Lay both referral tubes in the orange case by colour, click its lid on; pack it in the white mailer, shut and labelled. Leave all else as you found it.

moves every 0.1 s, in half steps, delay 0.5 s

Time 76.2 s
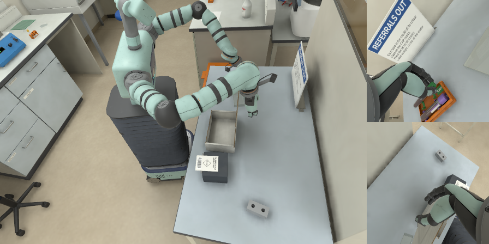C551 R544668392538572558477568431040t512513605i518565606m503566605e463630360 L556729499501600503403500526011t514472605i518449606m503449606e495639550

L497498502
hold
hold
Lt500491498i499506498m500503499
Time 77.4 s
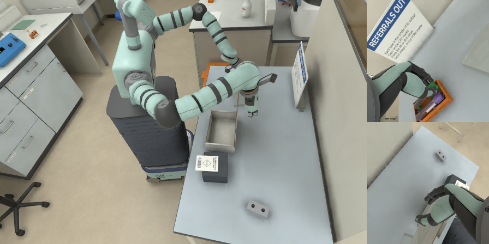C551 R544668392538572558477568431040t512513605i518565606m503566605e463630360 L555732499501600501403501526014t513474605i518448606m503448606e496641550

hold
hold
hold
Lt499500500
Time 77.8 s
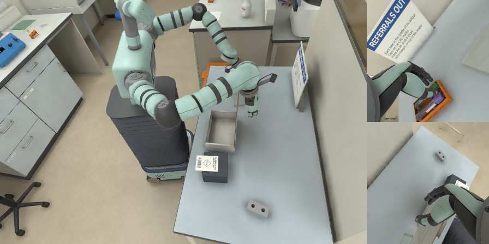C551 R544668392538572558477568431040t512513605i518565606m503566605e463630360 L555732499501600501403501526021t513477605i518444606m503444606e496641550

L497496502
hold
hold
hold
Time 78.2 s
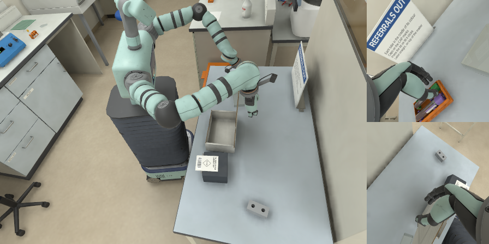C551 R544668392538572558477568431040t512513605i518565606m503566605e463630360 L555732499501600501403501526023t513478605i518443606m503443606e496641550

L501486502t500501500i500499500m500499500
L503474501t500507500i500493500m500493500
L498460497500498500500t500512500i500488500m500488500
L488452488501496502500t500517499i500484499m500484499
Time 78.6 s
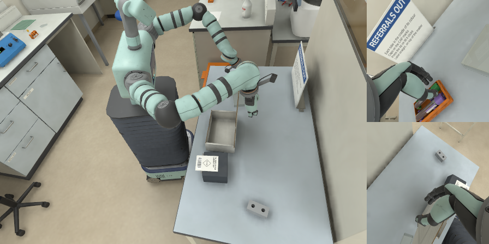C551 R544668392538572558477568431040t512513605i518565606m503566605e463630360 L555732499501600501403501526023t513478605i518443606m503443606e496641550

L473454460504490502500t500518500i500482500m500484500
L458464432505484504500t501517500i500482500m500481500
L454480418504478502500t501516499i500485499m500483500
R498498501 L455498412501476502500
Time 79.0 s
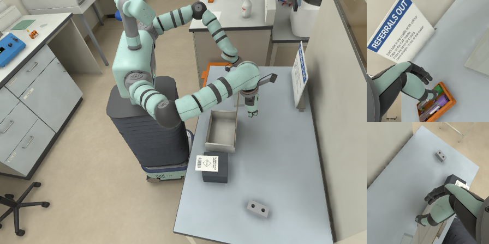C551 R544668393538572558477568431040t512513605i518565606m503566605e463630360 L556727499501600501403501525034t512483605i518437606m503437606e495638550

L462516415497480499500t500506498i500496499
L467526424495486496500
L476526442495492496500
L485520460
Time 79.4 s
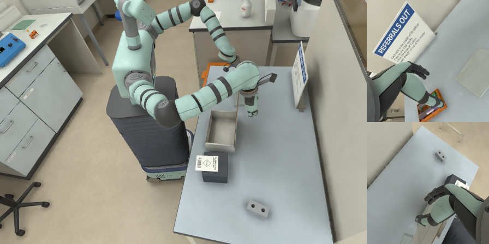C551 R544668392538572558477568431040t512513605i518565606m503566605e463630360 L548720486499600504401498514076t513504605i518415606m503416606e495631539

L491510482497500499500
L495502496
hold
hold
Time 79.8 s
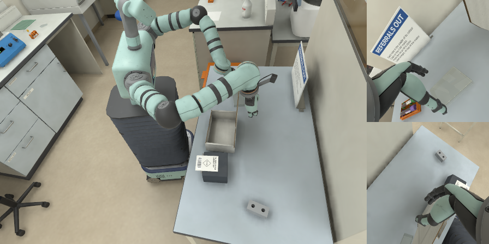C551 R544668392538572558477568431040t512513605i518565606m503566605e463630360 L542725469500600501400500502081t513510603i518411604m503411605e495636524

hold
hold
hold
hold
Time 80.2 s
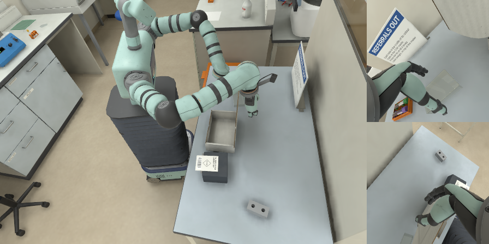C551 R544668393538572558477568431040t512513605i518565606m503566605e463630360 L541727466500600500400500502081t513510603i518411604m503411605e495638522

hold
hold
hold
hold
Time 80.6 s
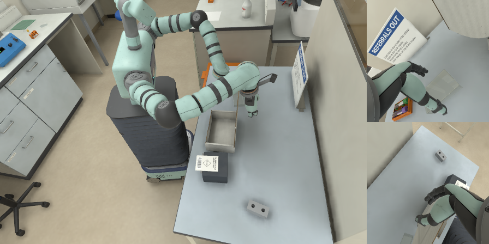C551 R544668393538572558477568431040t512513605i518565606m503566605e463630360 L541727466500600500400500502081t513510603i518411604m503411605e495638522

hold
hold
hold
hold
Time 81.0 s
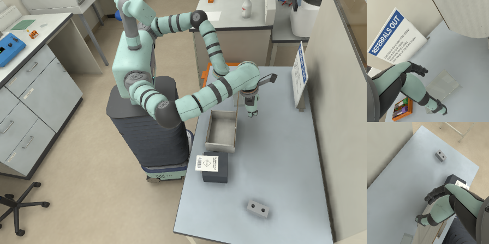C551 R544668393538572558477568431040t512513605i518565606m503566605e463630360 L541727466500600500400500502081t513510603i518411604m503411605e495638522

hold
hold
hold
hold
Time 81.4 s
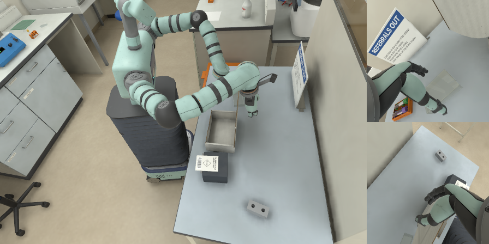C551 R544668393538572558477568431040t512513605i518565606m503566605e463630360 L541727466500600500400500502081t513510603i518411604m503411605e495638522

hold
hold
hold
hold
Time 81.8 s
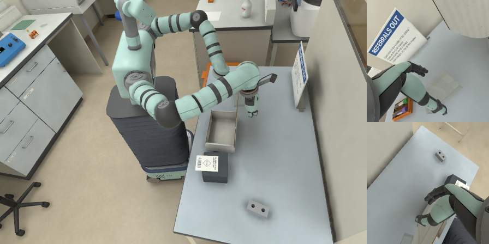C551 R544668393538572558477568431040t512513605i518565606m503566605e463630360 L541727466500600500400500502081t513510603i518411604m503411605e495638522

hold
hold
hold
hold
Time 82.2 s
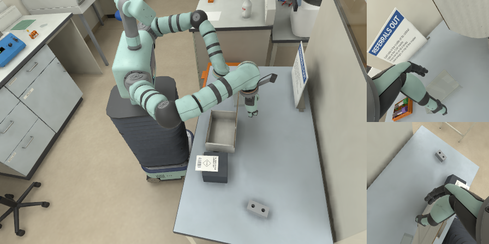C551 R544668393538572558477568431040t512513605i518565606m503566605e463630360 L541727466500600500400500502081t513510603i518411604m503411605e495638522

hold
hold
hold
hold
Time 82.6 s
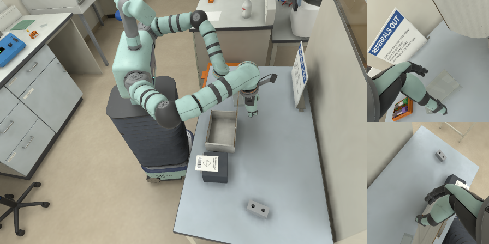C551 R544668393538572558477568431040t512513605i518565606m503566605e463630360 L541727466500600500400500502081t513510603i518411604m503411605e495638522

hold
hold
hold
hold
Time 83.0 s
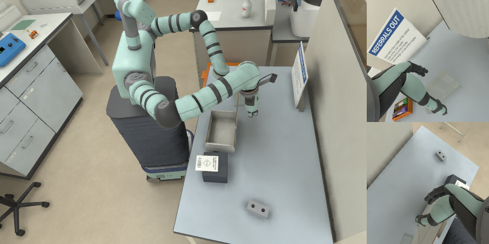C551 R544668393538572558477568431040t512513605i518565606m503566605e463630360 L541727466500600500400500502081t513510603i518411604m503411605e495638522

hold
hold
hold
hold
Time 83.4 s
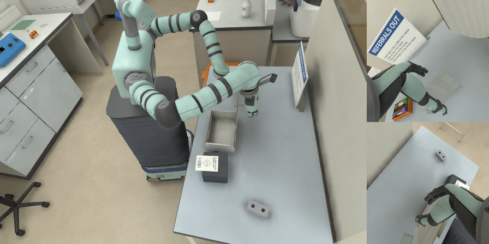C551 R544668393538572558477568431040t512513605i518565606m503566605e463630360 L541727466500600500400500502081t513510603i518411604m503411605e495638522

hold
L498514504t500491501i499506501m500504500
L498532504t500485501i499511501m500509500
L498536504t500484501i500514501m500512500
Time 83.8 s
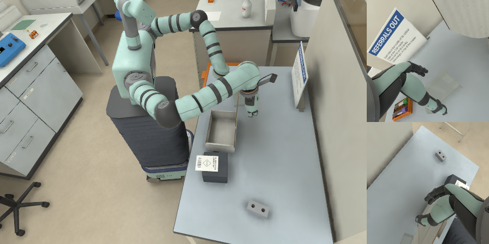C551 R544668393538572558477568431040t512513605i518565606m503566605e463630360 L541727466500600500400500502081t513510603i518411604m503411605e495638522

L497530502t500486500i500511500m500512500
L497516502t500493500i500511500m500512500
Lt500493500i500510500m500512500
Lt500493500i500502500m500499500
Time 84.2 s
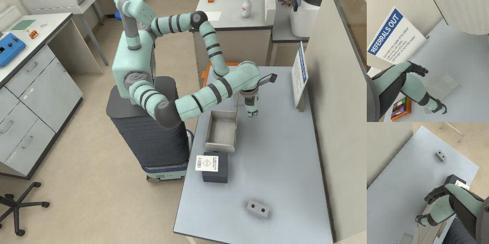C551 R544668393538572558477568431040t512513605i518565606m503566605e463630360 L541729466500600500400500502081t513506604i518414605m503412605e495639522

Lt500482499i500506500m500500499
Lt501472496i500511499m500502499
Lt502472495i499515499m500507499
Li499518499m500509499
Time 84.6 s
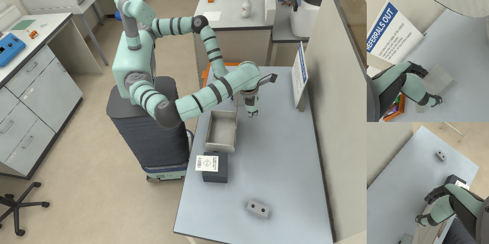C551 R544668393538572558477568431040t512513605i518565606m503566605e463630360 L541735466500600500400500502055t513494604i518427606m503427606e495644521

L498498501
hold
hold
L499476503
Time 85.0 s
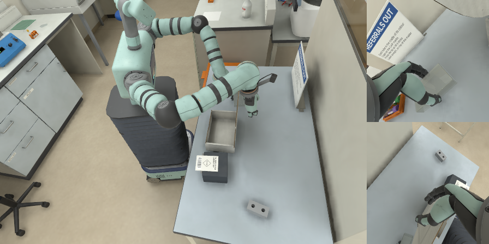C551 R544668393538572558477568431040t512513605i518565606m503566605e463630360 L541735466500600500400500502053t513490604i518426605m503424605e495644521

L500456507
L507446534503502501500
L515446562506504501500
L522456581506506501500
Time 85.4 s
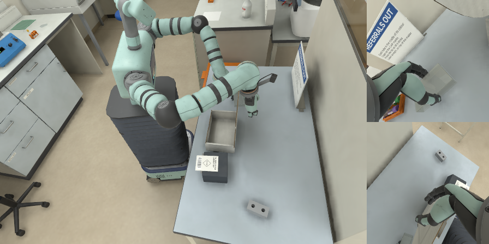C551 R544668393538572558477568431040t512513605i518565606m503566605e463630360 L541735466500600500400500502053t513490605i517425605m503425605e495644521

L526470592504510502500
L526484595502516503500
L526496595500520500500
L523512591497520499500
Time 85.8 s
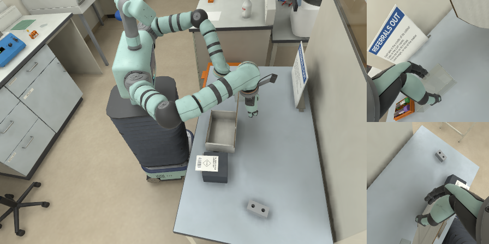C551 R544668392538572558477568431040t512513605i518565606m503566605e463630360 L542726471500600502400500503053t513490605i517425605m503425605e495638524

L521524583494518499500
L516522563494514499500
L508518544494508499500
L503508524
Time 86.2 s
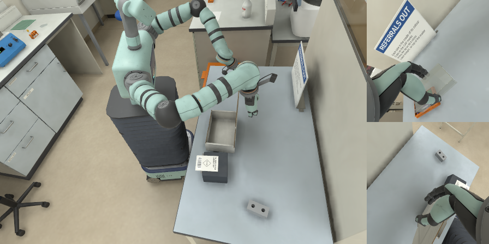C551 R544668393538572558477568431040t512513605i518565606m503566605e463630360 L548721491499600504401498513053t513490605i517425605m503425605e495631540

hold
hold
hold
L498498501500502500500
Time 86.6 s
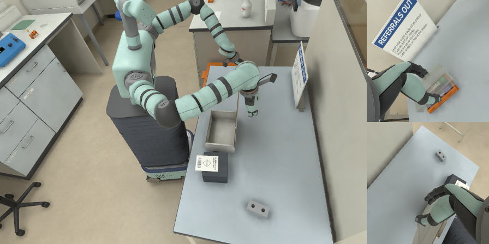C551 R544668393538572558477568431040t512513605i518565606m503566605e463630360 L553726506500600500403499525053t513490605i517425605m503425605e493635556

hold
L499500498505500504500t502472494i500521498m501511499
L505506492514500510500t502471493e512500455
L505510490518500515500e513508449
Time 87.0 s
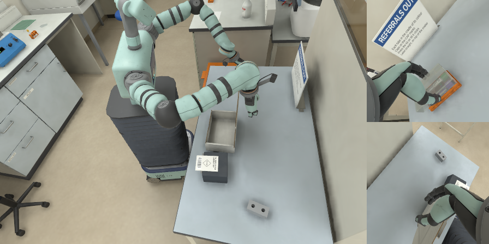C551 R544668393538572558477568431040t512513605i518565606m503566605e463630360 L553727508500600499403500526053t513490605i517425605m503425605e493636559

L503514493515500512500
L502508499510500508500
L499504506
L498498508498500501500
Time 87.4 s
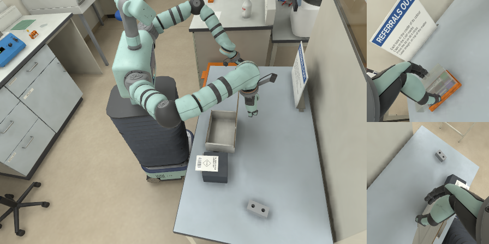C551 R544668393538572558477568430040t512513605i518565606m503566605e463630360 L554728508497600502404497526052t513490605i518426605m503425605e493636557

L498498508496500500500
L498500508491500501500
L498502508488500503500
L497500507490498504500
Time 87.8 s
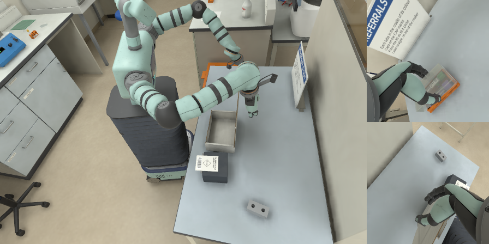C551 R544668392538572558477568431040t512513605i518565606m503566605e463630360 L555731507489599512404486525052t513490605i518426605m504425605e495637549

L494498506
L490498504498500497500
L489498502499500494500
L490498504496500490500
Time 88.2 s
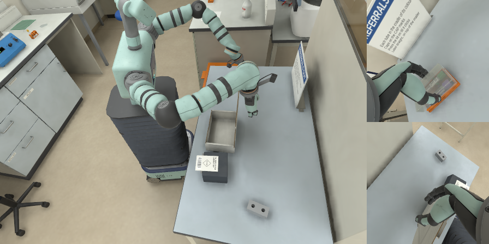C551 R544668393538572558477568431040t512513605i518565606m503566605e463630360 L555731508487599506405486526052t513490605i518426605m504425605e495639552

L489500505496500486500
L489504505496500486500
L490504504497500488500
L494504501497500492500
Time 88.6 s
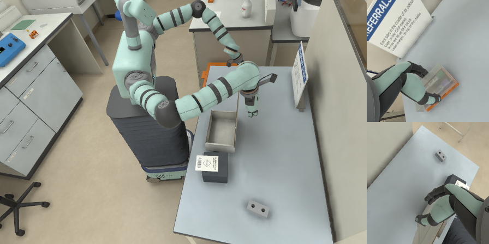C551 R544668393538572558477568431040t512513605i518565606m503566605e463630360 L554732509488599504404488526052t513490605i518426605m504425605e495639554

L497508502498500497500
L497510502
L498512501t504471493m499511499
L498516501
